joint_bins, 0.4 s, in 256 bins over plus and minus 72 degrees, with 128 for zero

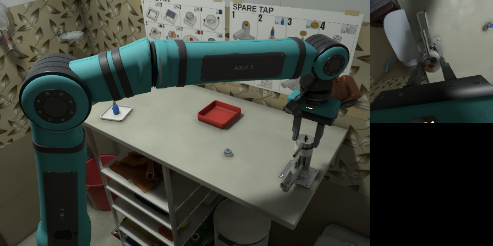R joints 57 8 89 0 83 -39, 427 -571 127, 0 1 -100, 31 95 1, 42. Camera -261 -525 629, 76 32 -56, 34 -94 -7

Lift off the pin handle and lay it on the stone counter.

128 128 124 128 132 128 76
